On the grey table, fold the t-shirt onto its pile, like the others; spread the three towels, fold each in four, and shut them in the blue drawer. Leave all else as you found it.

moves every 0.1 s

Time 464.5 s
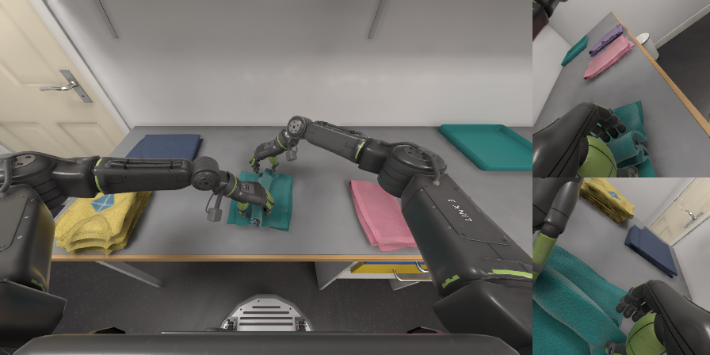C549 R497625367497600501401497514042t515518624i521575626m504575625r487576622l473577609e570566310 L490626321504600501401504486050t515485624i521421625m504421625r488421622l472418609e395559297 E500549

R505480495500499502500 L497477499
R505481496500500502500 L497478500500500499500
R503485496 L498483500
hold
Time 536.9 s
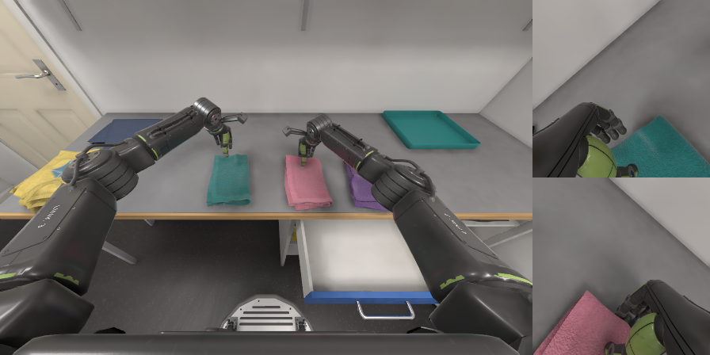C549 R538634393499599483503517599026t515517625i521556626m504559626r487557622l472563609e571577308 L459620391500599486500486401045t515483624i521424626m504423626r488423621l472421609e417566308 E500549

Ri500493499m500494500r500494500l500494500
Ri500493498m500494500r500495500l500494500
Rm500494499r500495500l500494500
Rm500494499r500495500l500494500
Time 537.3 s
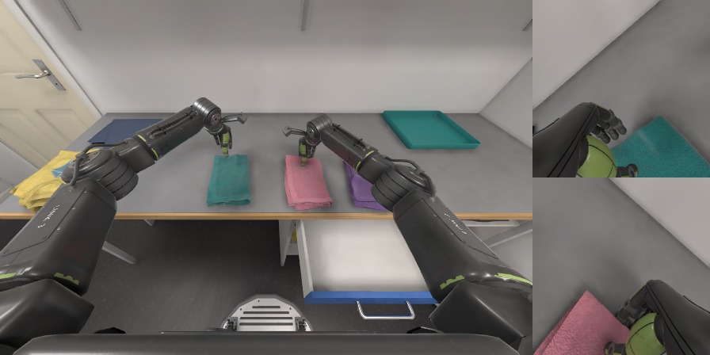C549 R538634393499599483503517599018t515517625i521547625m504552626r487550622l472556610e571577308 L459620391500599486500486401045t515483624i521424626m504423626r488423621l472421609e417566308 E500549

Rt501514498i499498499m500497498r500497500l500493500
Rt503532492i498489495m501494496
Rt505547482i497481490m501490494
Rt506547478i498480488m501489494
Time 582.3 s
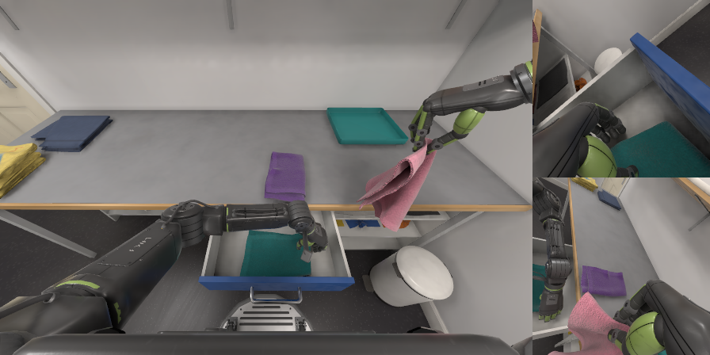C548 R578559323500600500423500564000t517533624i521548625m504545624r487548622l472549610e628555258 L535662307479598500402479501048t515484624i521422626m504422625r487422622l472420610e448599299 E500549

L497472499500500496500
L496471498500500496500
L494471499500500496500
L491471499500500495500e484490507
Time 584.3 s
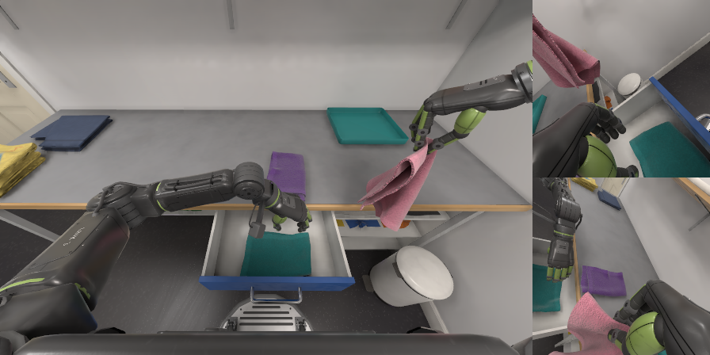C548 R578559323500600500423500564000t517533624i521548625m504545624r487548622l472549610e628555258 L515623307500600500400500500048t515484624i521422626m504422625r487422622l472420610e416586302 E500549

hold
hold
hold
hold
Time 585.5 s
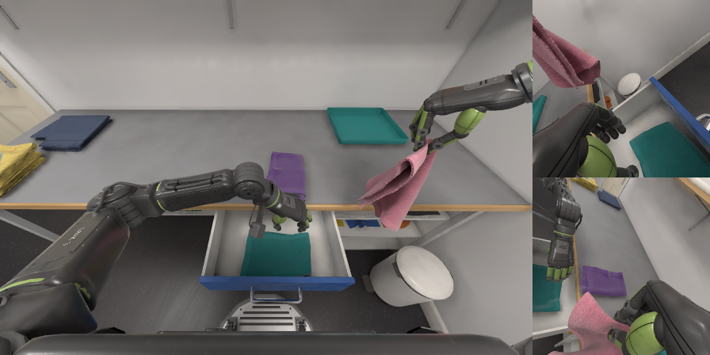C548 R578559323500600500423500564000t517533624i521548625m504545624r487548622l472549610e628555258 L515623307500600500400500500048t515484624i521422626m504422625r487422622l472420610e416586302 E500549

hold
hold
hold
hold
hold
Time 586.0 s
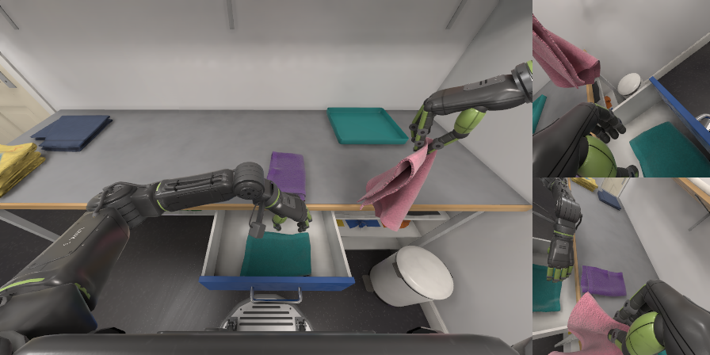C548 R578559323500600500423500564000t517533624i521548625m504545624r487548622l472549610e628555258 L515623307500600500400500500048t515484624i521422626m504422625r487422622l472420610e416586302 E500549

hold
hold
R495497499500503500500 L486494503500496500500
R491495500500507500500 L473489506500492500500
R488494500500508500500 L465487507500489499500
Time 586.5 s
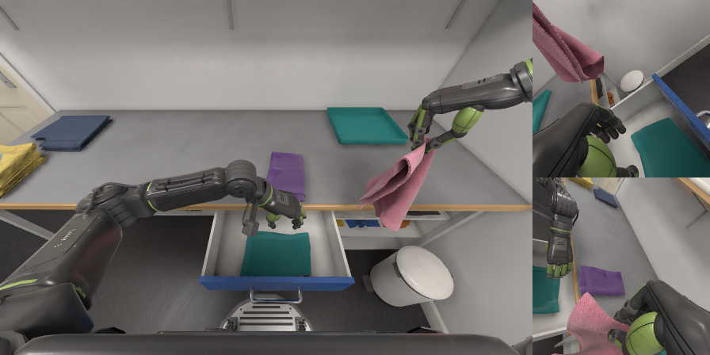C549 R576558323500600500426500568000t517533624i521548625m504545624r487548622l472549610e627555259 L509621309500600500400500494048t515484624i521422626m504422625r487422622l472420610e411584300 E500549

R488494500500509500500 L461487507500488500500
R488494500500510500500 L459486508500487500500
R488494501500511499500 L457486508500486500500
R486494501500512499500 L454487509500485500500e462483475
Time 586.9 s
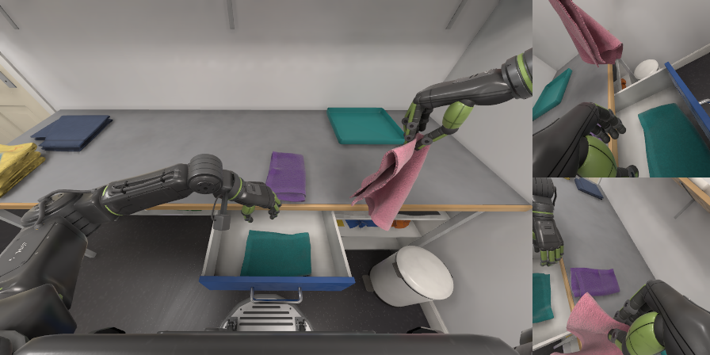C548 R572556324500600500437500578000t517533624i521548625m504545624r487548622l472549610e627554262 L492615313500600500403500474048t515484624i521422626m504422625r487422622l472420610e395580292 E500549

R485494501500512500500 L452487509500484500500
R484495501500512500500 L450488510500483500500
R484496501500513500500 L449491510500483500500
R484496502501513500500 L450491510500483500500
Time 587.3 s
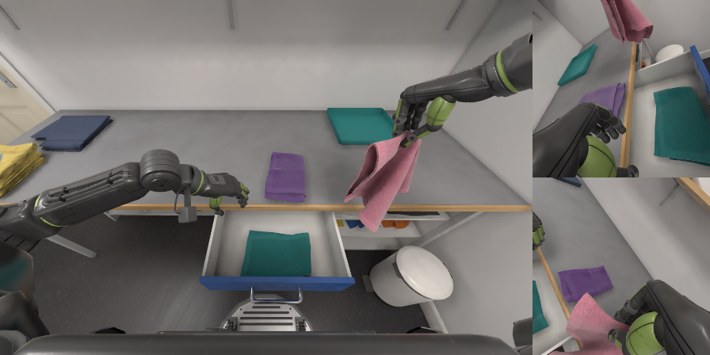C548 R565555325500600500453500588000t517533624i521548625m504545624r487548622l472549610e625553268 L470611318501600500413501451048t515484624i521422626m504422625r487422622l472420610e379573278 E500549

R484497502500512500500 L450492510500483501500
R484497502500512500500 L450493510500483501500
R485497503500512500500 L451494510500483500500
R485497503500512500500 L453494510500483500500
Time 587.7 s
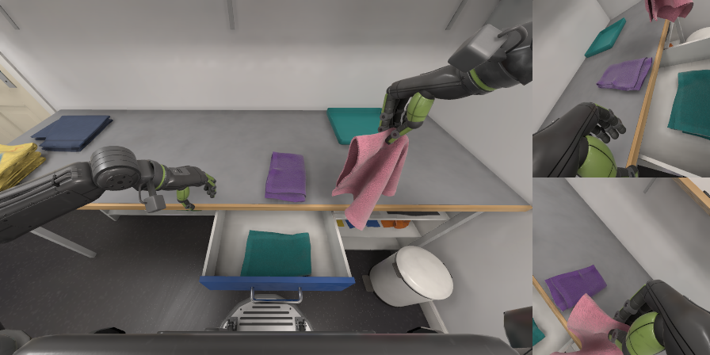C548 R559554326500600500471500596000t517533624i521548625m504545624r487548622l472549610e621551276 L449608323500600500429500430048t515484624i521422626m504422625r487422622l472420610e369565262 E500549

R485497503500512500500 L455494509500483500500
R486498503500511500500e488488515 L457495509500484500500
R487498502500510500500e493486509 L460496508500486500500
R488498502500509500500e490485510 L464496507500487500500
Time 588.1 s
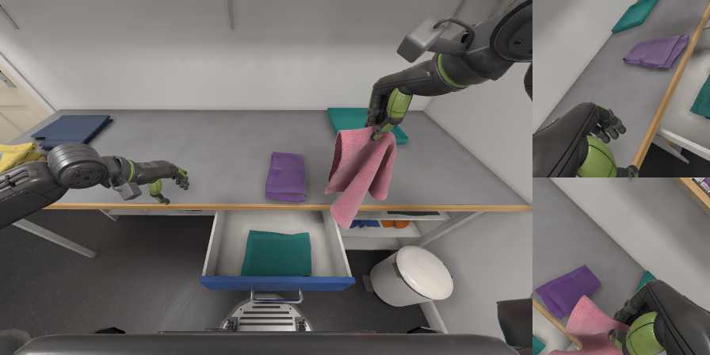C548 R552553328500600500487500599000t516533624i521548625m504545624r487548622l472549610e616546282 L430606327501600500448500415048t515484624i521422626m504422625r487422622l472420610e365559250 E500549

R489498502500509500500e491488510 L467497506500487500500
R491499502500508500500e491490509 L470498506500488501500
R492499502500507500500e491490508 L475498505500491501500
R496499501 L486498502501495500500
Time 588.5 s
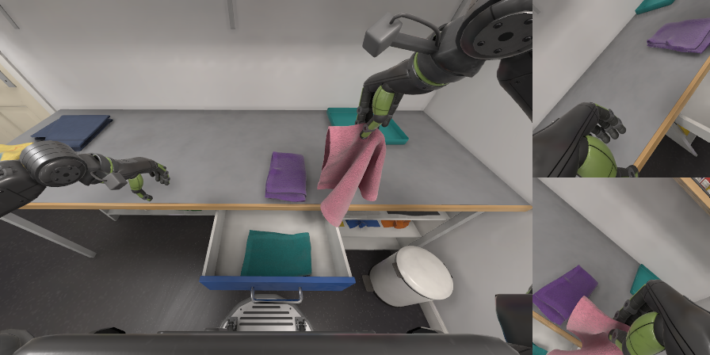C548 R548553330500600500500500600000t516533624i521548625m504545624r487548622l472549610e612542286 L416605330500600500464500407048t515484624i521422626m504422625r487422622l472420610e364555245 E500549

L496499500501498500500
R501499498500500500500
hold
hold
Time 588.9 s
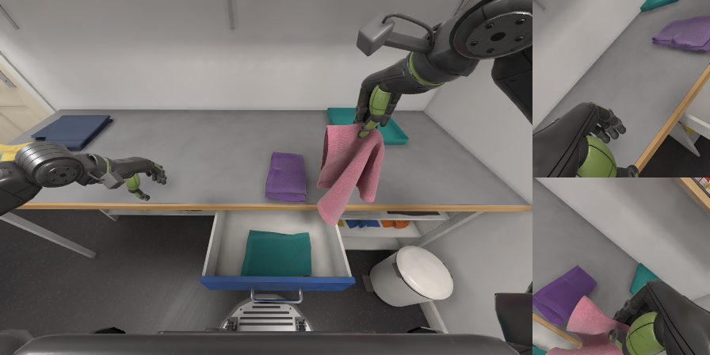C548 R547553330500600500500500600000t516533624i521548625m504545624r487548622l472549610e612541287 L415606330500600500465501406048t515484624i521422626m504422625r487422622l472420610e364555244 E500549

hold
R501499499
R502500499 L502498499
hold
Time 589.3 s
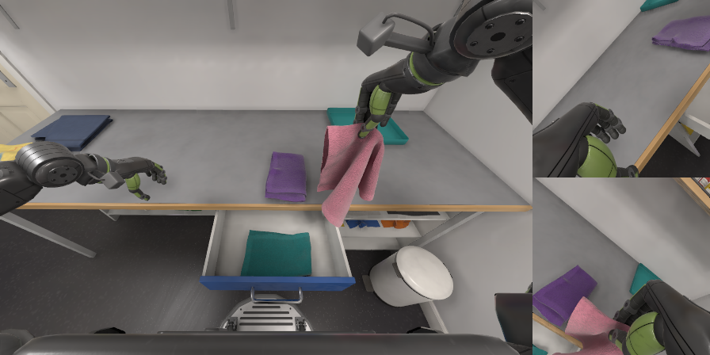C548 R548553330500600500500500600000t516533624i521548625m504545624r487548622l472549610e612542286 L415606330500600500465500406048t515484624i521422626m504422625r487422622l472420610e364555244 E500549

hold
L501499499
hold
hold
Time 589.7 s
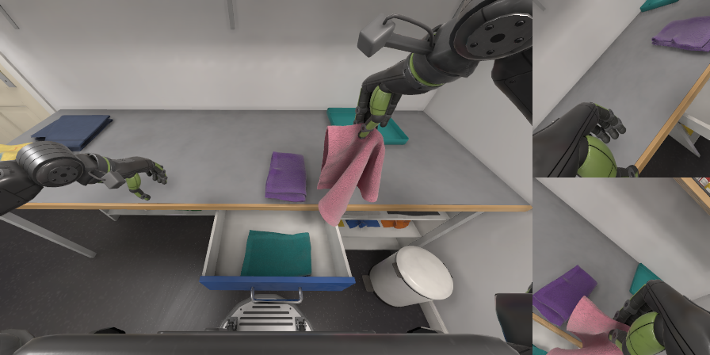C548 R548553330500600500500500600000t516533624i521548625m504545624r487548622l472549610e612542286 L415606330500600500465501406048t515484624i521422626m504422625r487422622l472420610e364555244 E500549

hold
hold
hold
B500501500
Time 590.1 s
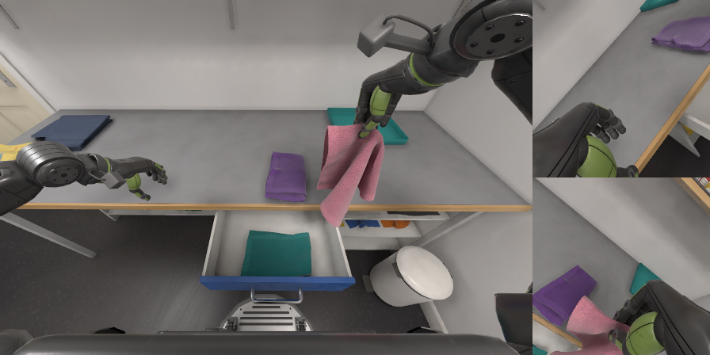C548 R548553330500600500500500600000t516533624i521548625m504545624r487548622l472549610e612542286 L415606330500600500465500406048t515484624i521422626m504422625r487422622l472420610e364555244 E500549

B500505500
B500513500
B500522500
R496498498 B500530500
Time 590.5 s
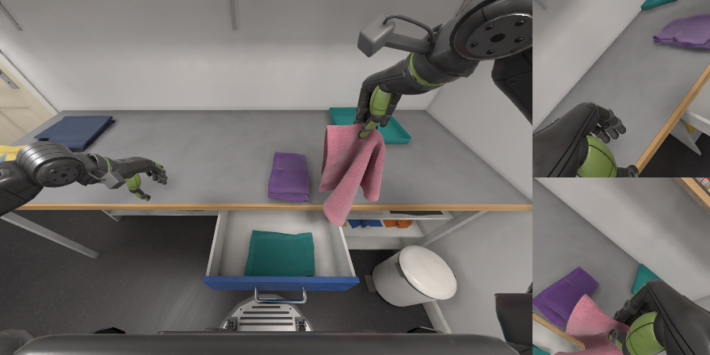C548 R547554330500600500500500600000t516533624i521548625m504545624r487548622l472549610e610542286 L415605330500600500465500406048t515484624i521422626m504422625r487422622l472420610e362555244 E500549

B500536500
B500543500
B500549500
B500553499
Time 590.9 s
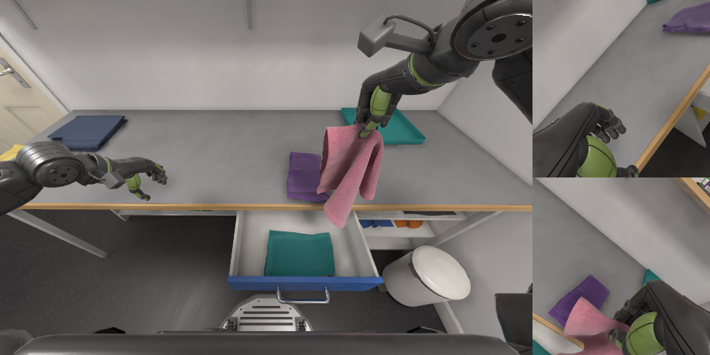C548 R548554330500600500500500600000t516533624i521548625m504545624r487548622l472549610e612542286 L415605330500600500465500406048t515484624i521422626m504422625r487422622l472420610e363555244 E500549

B500556499
B500559500
B500562500
B500562500
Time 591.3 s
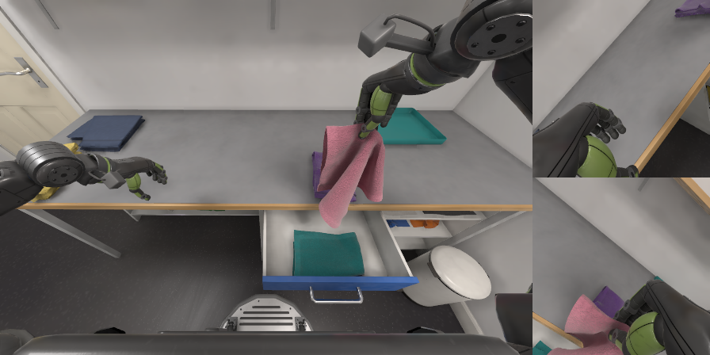C548 R548554330500600500500500600000t516533624i521548625m504545624r487548622l472549610e612542286 L415605330500600500465500406048t515484624i521422626m504422625r487422622l472420610e364555244 E500549

B500562500
B501560500
B501557500
B500554500
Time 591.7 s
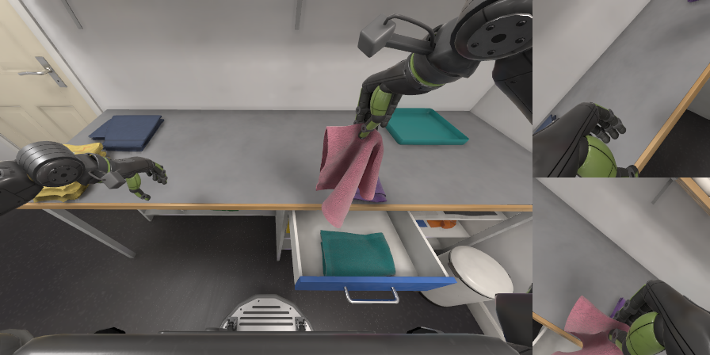C548 R548553330500600500500500600000t516533624i521548625m504545624r487548622l472549610e613542286 L416606330500600500465501406048t515484624i521422626m504422625r487422622l472420610e365555244 E500549

B500549499
L502498498 B500543499
B500537500
B500530500
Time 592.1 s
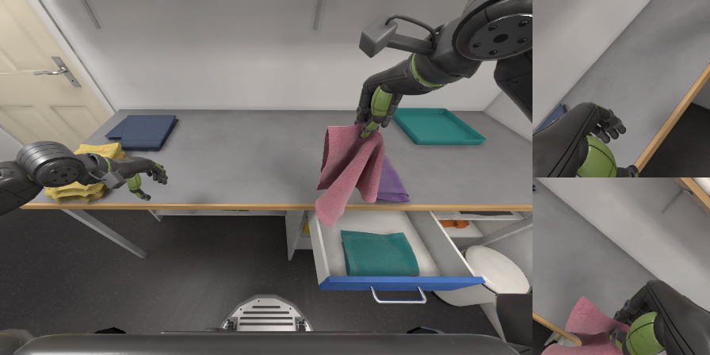C548 R548553330500600500500500600000t516533624i521548625m504545624r487548622l472549610e614542286 L416606330500600500465501406048t515484624i521422626m504422625r487422622l472420610e365555244 E500549

B500522500
B500515500
R503499499 B500507500
B503506500
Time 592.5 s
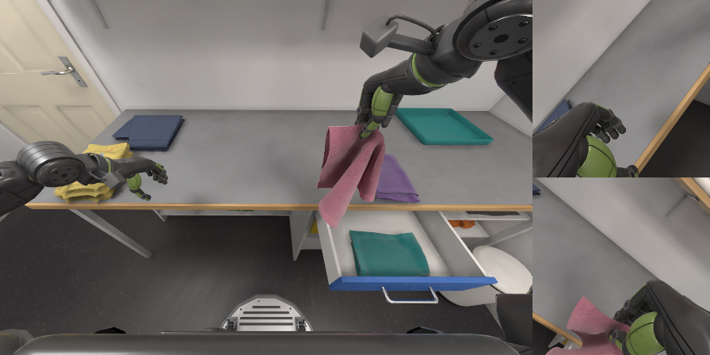C548 R549553330500600500500500600000t516533624i521548625m504545624r487548622l472549610e614542286 L416606330500600500465501406048t515484624i521422626m504422625r487422622l472420610e365555244 E500549

B510513500
B519525500
B527535500
B533543500
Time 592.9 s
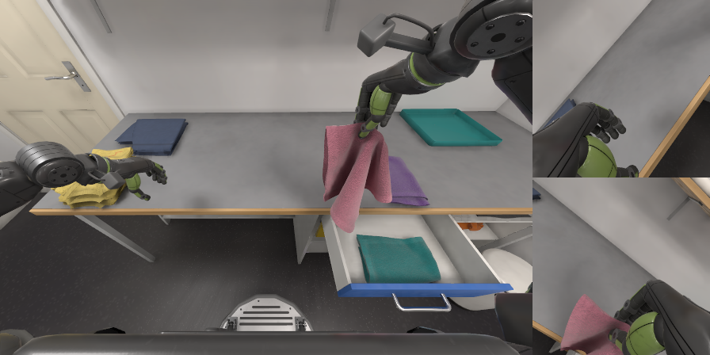C548 R547553330500600501500499600000t516533624i521548625m504545624r487548622l472549610e610542288 L414605331500600501465501406048t515484624i521422626m504422625r487422622l472420610e362555245 E500549

B536547500
B536548500
B533545500
B529538500
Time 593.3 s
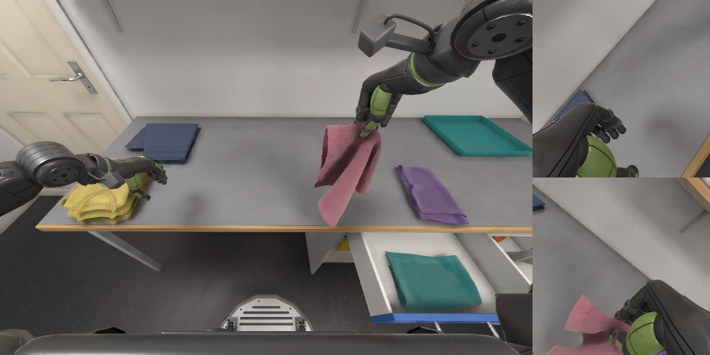C549 R548553330500600500500500600000t516533624i521548625m504545624r487548622l472549610e613542285 L416606330501600500465500406048t515484624i521422626m504422625r487422622l472420610e365555243 E500549

B523530500
B515521500
B507510500
hold
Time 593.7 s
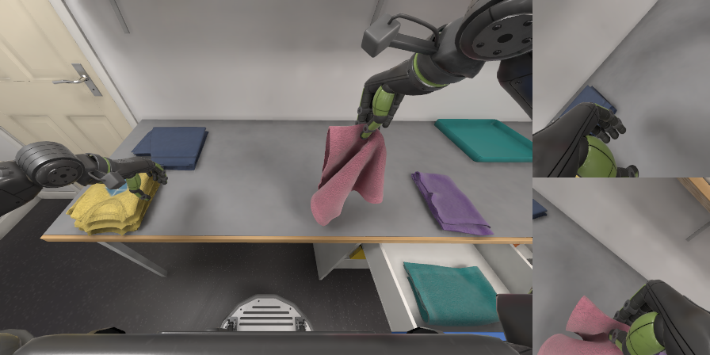C549 R549553329501600500500500600000t516533624i521548625m504545624r487548622l472549610e615542284 L417606329501600500465500406048t515484624i521422626m504422625r487422622l472420610e366555243 E500549

hold
hold
hold
hold
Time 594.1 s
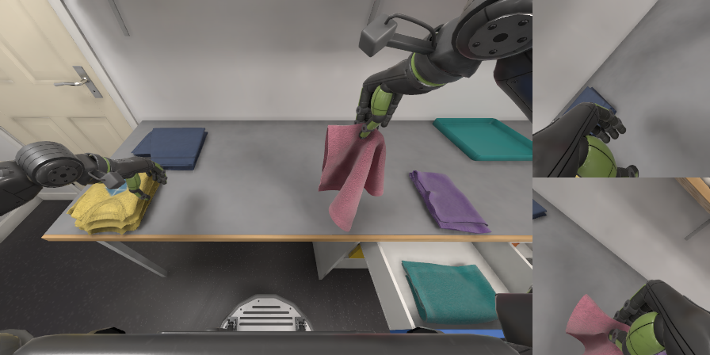C548 R548553330500600500500500600000t516533624i521548625m504545624r487548622l472549610e612542287 L415605330500600501465501406048t515484624i521422626m504422625r487422622l472420610e364555245 E500549

hold
hold
hold
hold
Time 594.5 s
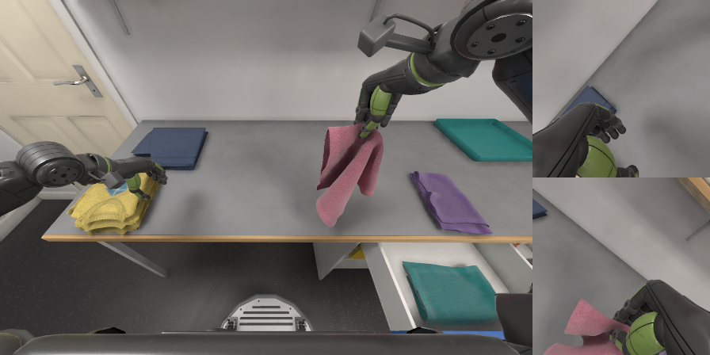C548 R548553330500600500500500600000t516533624i521548625m504545624r487548622l472549610e612542286 L415606330500600500465500406048t515484624i521422626m504422625r487422622l472420610e364555244 E500549

R501499499
hold
hold
hold
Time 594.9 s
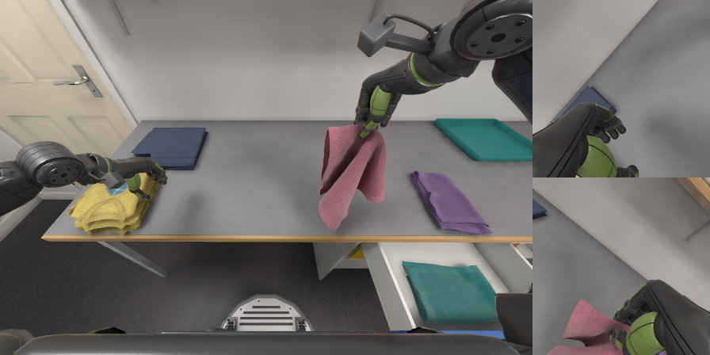C548 R548553330500600500500500600000t516533624i521548625m504545624r487548622l472549610e612542286 L415606330500600500465500406048t515484624i521422626m504422625r487422622l472420610e364555244 E500549

hold
hold
hold
hold
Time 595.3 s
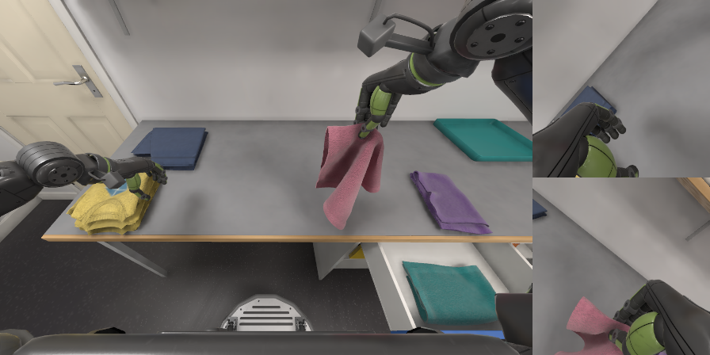C548 R548553330500600500500500600000t516533624i521548625m504545624r487548622l472549610e612542286 L415606330500600500465500406048t515484624i521422626m504422625r487422622l472420610e364555244 E500549

hold
hold
hold
hold
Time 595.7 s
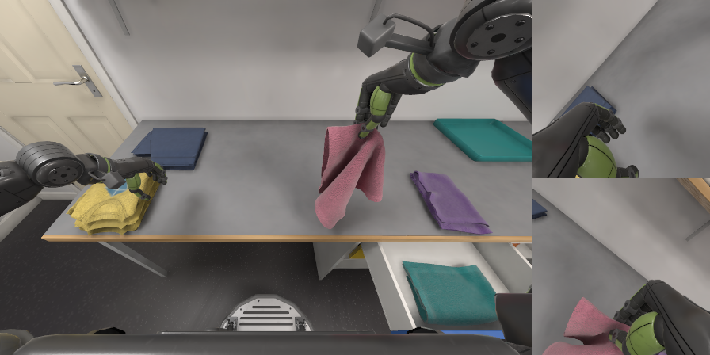C548 R548553330500600500500500600000t516533624i521548625m504545624r487548622l472549610e612542286 L415606330500600500465500406048t515484624i521422626m504422625r487422622l472420610e364555244 E500549

hold
hold
hold
hold
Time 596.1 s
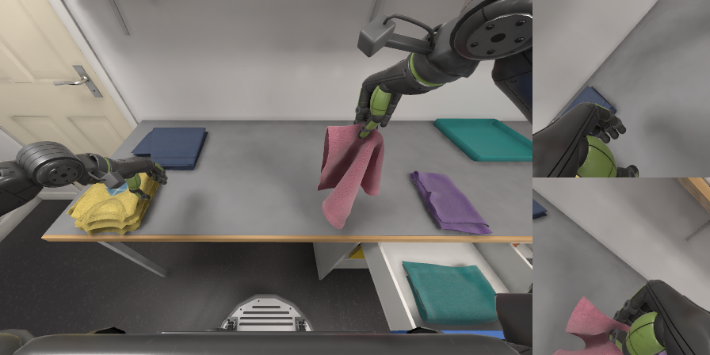C548 R548553330500600500500500600000t516533624i521548625m504545624r487548622l472549610e612542286 L415606330500600500465500406048t515484624i521422626m504422625r487422622l472420610e364555244 E500549

hold
hold
hold
hold
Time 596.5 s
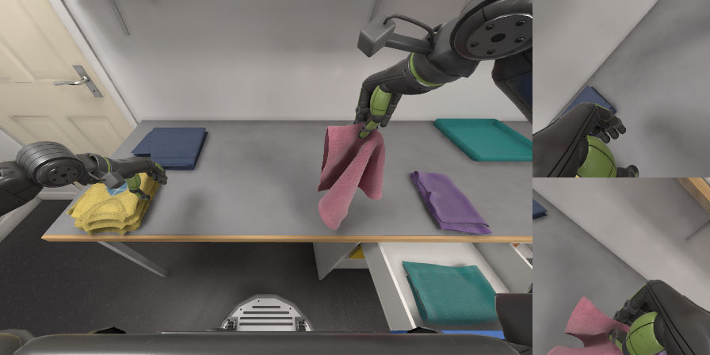C548 R548553330500600500500500600000t516533624i521548625m504545624r487548622l472549610e612542286 L415606330500600500465500406048t515484624i521422626m504422625r487422622l472420610e364555244 E500549

hold
hold
hold
hold
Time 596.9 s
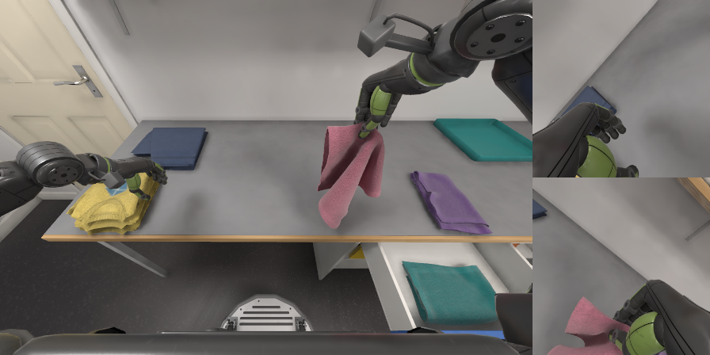C548 R548553330500600500500500600000t516533624i521548625m504545624r487548622l472549610e612542286 L415606330500600500465500406048t515484624i521422626m504422625r487422622l472420610e364555244 E500549

hold
hold
hold
hold
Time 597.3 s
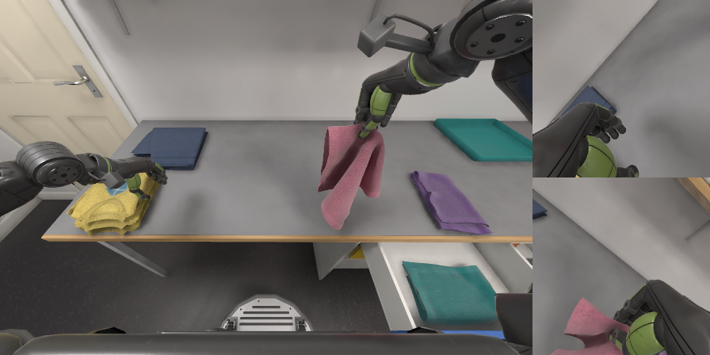C548 R548553330500600500500500600000t516533624i521548625m504545624r487548622l472549610e612542286 L415606330500600500465500406048t515484624i521422626m504422625r487422622l472420610e364555244 E500549

hold
hold
hold
hold
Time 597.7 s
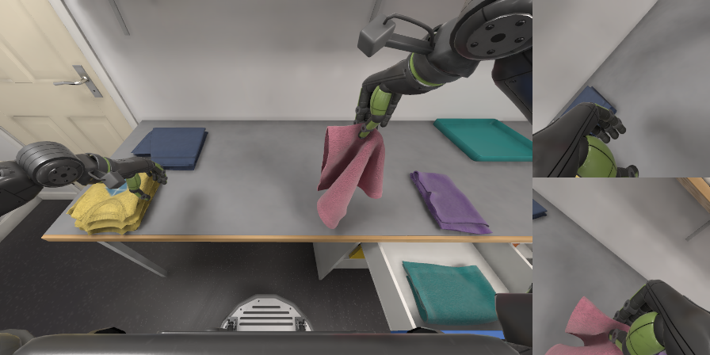C548 R548553330500600500500500600000t516533624i521548625m504545624r487548622l472549610e612542286 L415606330500600500465500406048t515484624i521422626m504422625r487422622l472420610e364555244 E500549

hold
hold
hold
hold
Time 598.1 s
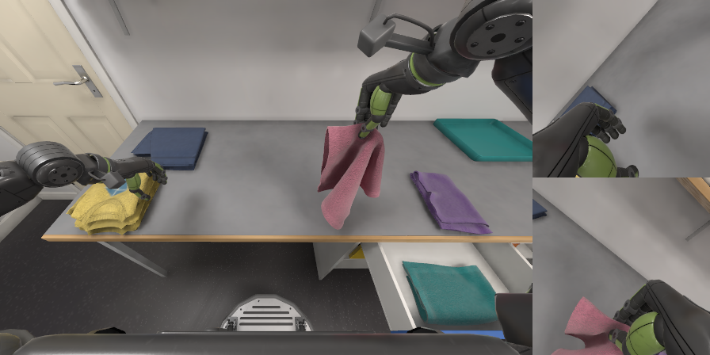C548 R548553330500600500500500600000t516533624i521548625m504545624r487548622l472549610e612542286 L415606330500600500465500406048t515484624i521422626m504422625r487422622l472420610e364555244 E500549

hold
hold
hold
hold
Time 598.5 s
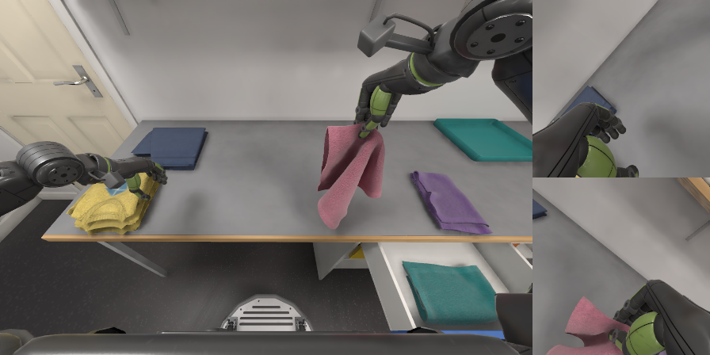C548 R548553330500600500500500600000t516533624i521548625m504545624r487548622l472549610e612542286 L415606330500600500465500406048t515484624i521422626m504422625r487422622l472420610e364555244 E500549

hold
hold
hold
hold
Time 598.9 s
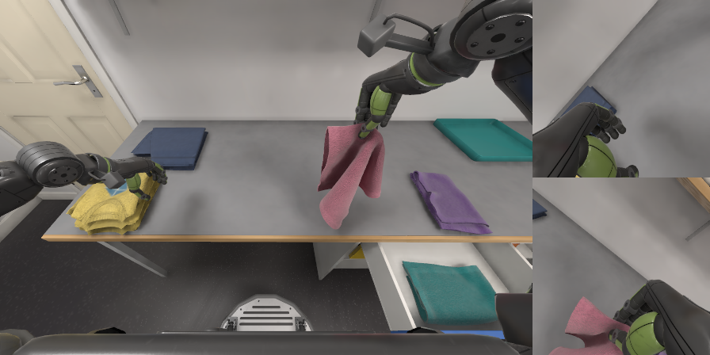C548 R548553330500600500500500600000t516533624i521548625m504545624r487548622l472549610e612542286 L415606330500600500465500406048t515484624i521422626m504422625r487422622l472420610e364555244 E500549

hold
hold
hold
hold
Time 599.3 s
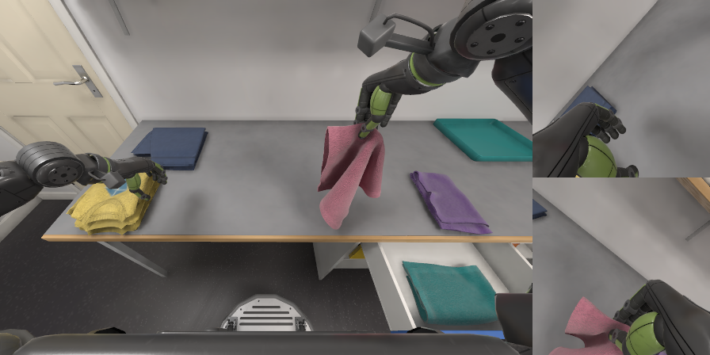C548 R548553330500600500500500600000t516533624i521548625m504545624r487548622l472549610e612542286 L415606330500600500465500406048t515484624i521422626m504422625r487422622l472420610e364555244 E500549

hold
hold
hold
R502499509501500499500e499496500
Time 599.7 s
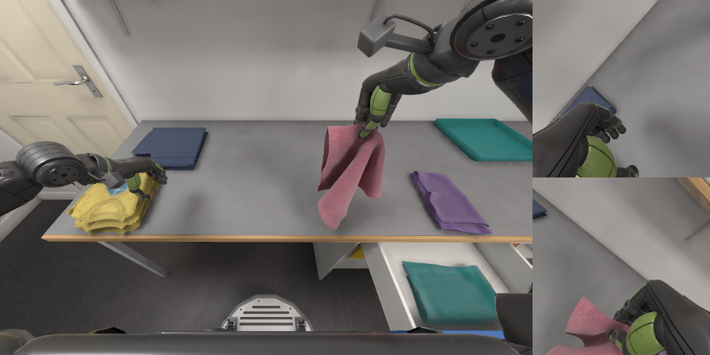C548 R548553330500600500500500600000t516533624i521548625m504545624r487548622l472549610e612542286 L415606330500600500465500406048t515484624i521422626m504422625r487422622l472420610e364555244 E500549

R503499520502500497500e499492500
R504499524503500496500
R504500524503500496500
R504501524503500496500
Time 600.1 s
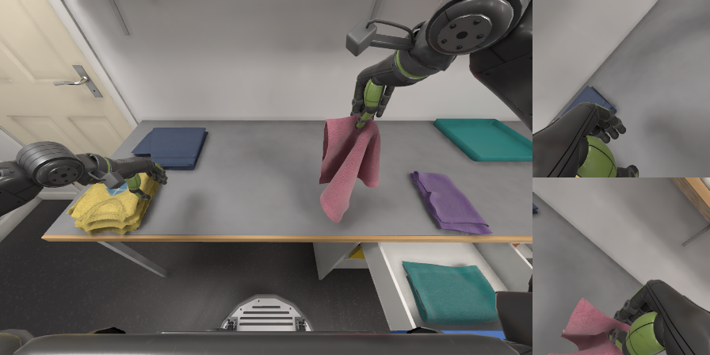C548 R549554340505600503500497600000t516533624i521548625m504545624r487548622l472549610e611540288 L415606330500600500465501406048t515484624i521422626m504422625r487422622l472420610e364555244 E500549

R505500525503500496500t505542477
R505501525504500496500
R505501525504500496500
R505501525504501495500
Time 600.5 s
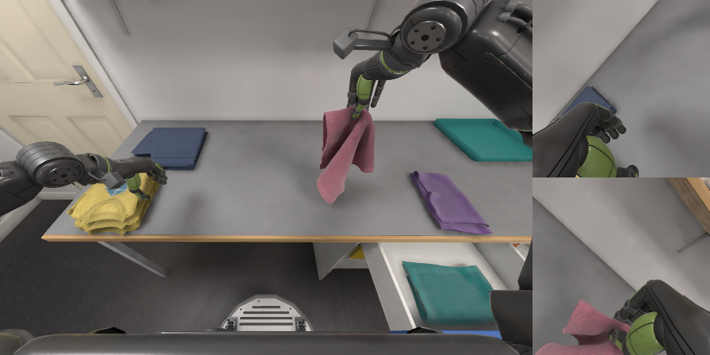C548 R551555352512599508499492600000t516533624i521548625m504545624r487548622l472549610e608541291 L415606330500600500465501406048t515484624i521422626m504422625r487422622l472420610e364555244 E500549

R505503525504501495500
R505505525505500494500
R506507526506500493500e495502505
R506510526506500493500e495503505
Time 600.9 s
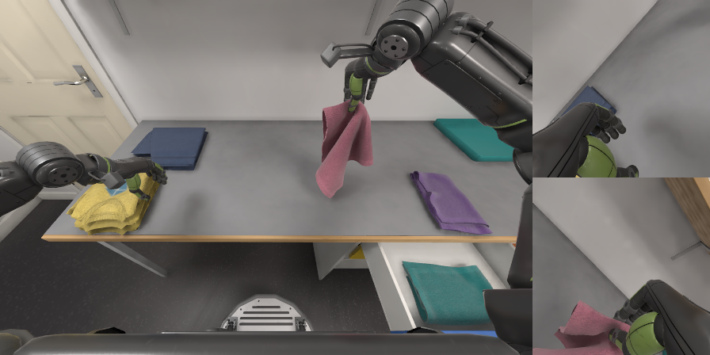C549 R554557364521597514499486599000t516534624i521549625m504545624r487548622l472549610e605541294 L415606330500600500465501406048t515484624i521422626m504422625r487422622l472420610e364555244 E500549

R507513525506500492500e494506506
R505517521506500491500e494508506
R503519515506500492500e498508503
R499519505504500495500
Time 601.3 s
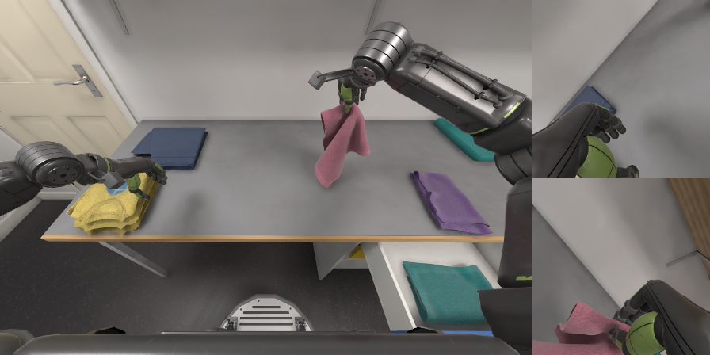C549 R556565374533592522496478597000t516534624i522549625m504546624r487548622l472549610e602544296 L416606330500600500465501406048t515484624i521422626m504422625r487422622l472420610e364555244 E500549

R494518495
R486520487501500500500
R480520483
R477520482
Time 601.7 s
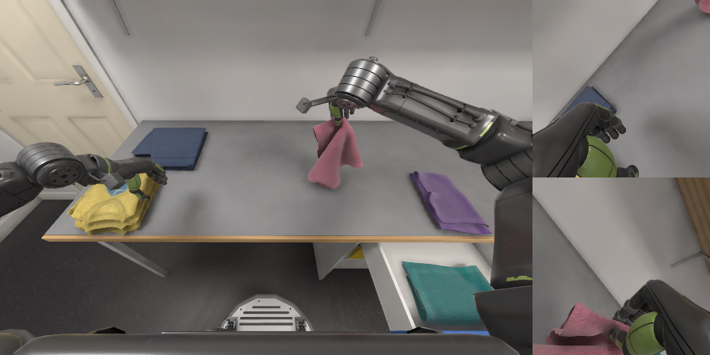C549 R550574370534591524495476597000t516534624i522549625m504546624r487548622l472549610e601549297 L415606330500600500465500406048t515484624i521422626m504422625r487422622l472420610e364555244 E500549

R476520482
R476520481
R475518481
R474517480e483505511
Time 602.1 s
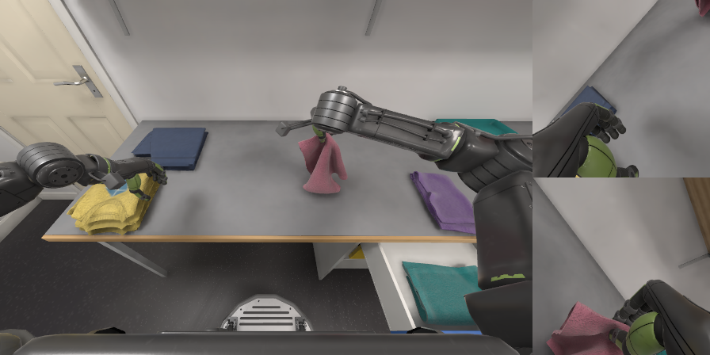C549 R539583362534591524495476597000t516534624i522549625m504546624r487548622l472549610e596553301 L415606330500600500465500406048t515484624i521422626m504422625r487422622l472420610e364555244 E500549

R473518480e479504512
R473518480
R473518480
R475520481499501501500
